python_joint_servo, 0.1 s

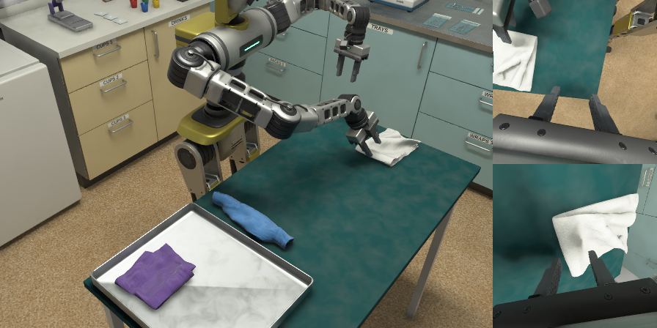R joints 68 -12 -95 64 -130 54 96, 466 212 49, 37 38 -85, 7 90 44, 46. L joints 118 96 -113 132 97 -93 -63, 281 340 203, -1 -10 -99, -98 19 -1, 51. Torso joints 478. Base. Camera 881 -1111 1003, -45 64 -62, 81 58 1
right.servo_j([1.181, -0.209, -1.665, 1.116, -2.277, 0.947, 1.682])
right.gripper.move(0.046)
left.servo_j([2.063, 1.667, -1.966, 2.312, 1.691, -1.620, -1.099])
left.gripper.move(0.051)
torso.move(0.478)
base.move(0.000, 0.000, 0.000)

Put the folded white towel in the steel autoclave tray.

right.servo_j([1.157, -0.219, -1.671, 1.081, -2.291, 0.908, 1.676])
left.servo_j([2.063, 1.668, -1.966, 2.313, 1.691, -1.620, -1.100])
